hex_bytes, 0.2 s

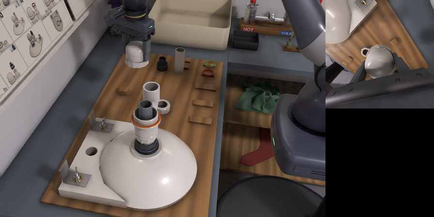R -73 523 877, 0 100 0, -82 0 58, 66. Base. Camera 1494, 1 65 76, 100 -2 0

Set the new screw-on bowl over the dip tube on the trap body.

96168B7017EC7FE52A784800800800
